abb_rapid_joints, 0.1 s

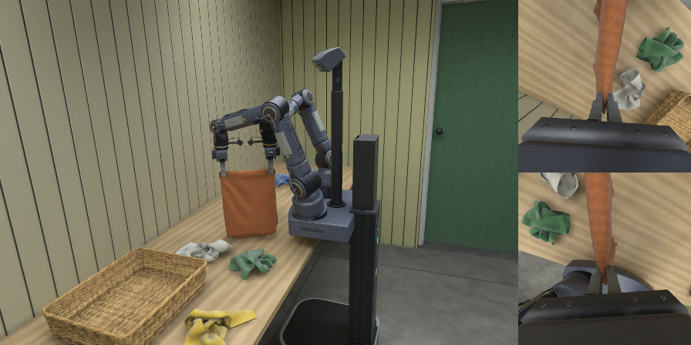R joints -45 32 25 95 -21 76 51, 255 115 1133, 0 -1 -100, 45 -89 1, 8. L joints -25 18 -19 91 -15 75 -142, 453 213 1133, 0 0 -100, -45 89 0, 7. Torso joints 571. Base. Camera -407 1658 1612, 41 -87 -28, -91 -41 -5
T_ROB_R: MoveAbsJ [-44.9,32.3,25.2,95.3,-21.3,75.8,51.0], vmax, fine, tool0;
T_ROB_R: g_MoveTo 8.2;
T_ROB_L: MoveAbsJ [-24.9,18.3,-18.8,90.7,-14.8,75.1,-142.1], vmax, fine, tool0;
T_ROB_L: g_MoveTo 7.4;
Set_torso [570.8];
Set_base [0.0,0.0,0.0];

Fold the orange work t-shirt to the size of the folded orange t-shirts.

T_ROB_R: MoveAbsJ [-45.7,33.2,24.9,94.4,-21.2,75.9,52.4], vmax, fine, tool0;
T_ROB_R: g_MoveTo 6.6;
T_ROB_L: MoveAbsJ [-24.6,18.1,-18.5,91.0,-14.9,74.9,-143.7], vmax, fine, tool0;
T_ROB_L: g_MoveTo 4.7;
Set_base [0.0,-0.1,0.0];
